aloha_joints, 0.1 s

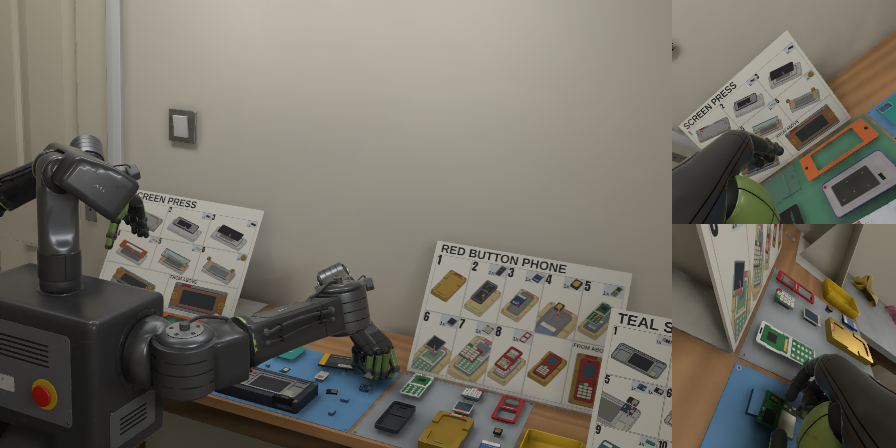R joints 94 26 -106 58 -106 105 -48, 586 -319 3, 0 0 -100, -22 -97 0, 18, tips 17 23 106, 17 68 107, 7 44 73, -10 40 65, -21 39 58. L joints 109 54 -72 108 81 -96 52, 472 235 246, 0 0 -100, -100 0 0, 96, tips 15 12 123, 21 -106 124, 4 -106 125, -13 -107 122, -28 -104 102. Torso joints 275. Base. Camera -855 -837 726, 89 39 -25, 41 -91 6
[1.900, 0.950, -1.252, 1.892, 1.415, -1.683, 0.904, 1.00, 0.015, 0.012, 0.123, 0.021, -0.106, 0.124, 0.004, -0.106, 0.125, -0.013, -0.107, 0.122, -0.028, -0.104, 0.102, 1.645, 0.462, -1.854, 1.015, -1.852, 1.834, -0.839, 0.19, 0.017, 0.023, 0.106, 0.017, 0.068, 0.107, 0.007, 0.044, 0.073, -0.010, 0.040, 0.065, -0.021, 0.039, 0.058, 0.275, 0.000, 0.000, 0.000]

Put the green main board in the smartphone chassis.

[1.900, 0.951, -1.252, 1.892, 1.415, -1.683, 0.905, 1.00, 0.015, 0.012, 0.123, 0.021, -0.106, 0.124, 0.004, -0.106, 0.125, -0.013, -0.107, 0.122, -0.028, -0.104, 0.102, 1.655, 0.466, -1.851, 1.039, -1.846, 1.849, -0.825, 0.03, 0.017, 0.026, 0.105, 0.018, 0.064, 0.107, 0.007, 0.044, 0.070, -0.010, 0.041, 0.063, -0.021, 0.040, 0.055, 0.275, 0.000, 0.000, 0.000]
